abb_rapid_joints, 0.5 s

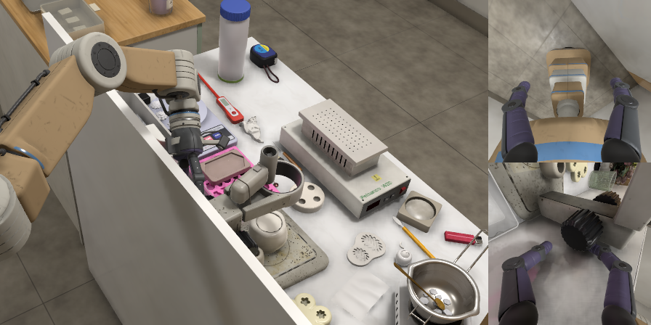R joints 103 3 142 59 35 90 -23, 321 -479 155, -77 -28 -57, -45 -38 80, 57, tips 0 -36 146, 0 37 147. L joints 129 -12 -93 91 -77 36 -73, 282 -20 261, 0 0 -100, 0 -100 0, 126, tips 0 75 146, 0 -74 147. Torso joints 445. Camera -404 -644 1010, 71 7 -70, 17 -98 7
T_ROB_R: MoveAbsJ [103.4,2.6,141.5,59.1,35.4,89.6,-23.5], vmax, fine, tool0;
T_ROB_R: g_MoveTo 57.1;
T_ROB_R: Set_thumb [0.0,-36.4,145.5];
T_ROB_R: Set_index [0.0,37.3,146.6];
T_ROB_L: MoveAbsJ [129.3,-12.4,-93.2,91.3,-76.7,36.0,-73.0], vmax, fine, tool0;
T_ROB_L: g_MoveTo 126.1;
T_ROB_L: Set_thumb [0.0,74.6,146.0];
T_ROB_L: Set_index [0.0,-74.0,146.6];
Set_torso [444.7];

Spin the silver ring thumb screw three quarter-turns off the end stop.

T_ROB_R: MoveAbsJ [105.5,1.1,139.7,62.8,37.5,87.1,-24.2], vmax, fine, tool0;
T_ROB_R: g_MoveTo 16.2;
T_ROB_R: Set_index [0.0,-3.3,133.4];
T_ROB_L: MoveAbsJ [129.4,-12.5,-93.3,91.2,-76.7,36.1,-73.1], vmax, fine, tool0;
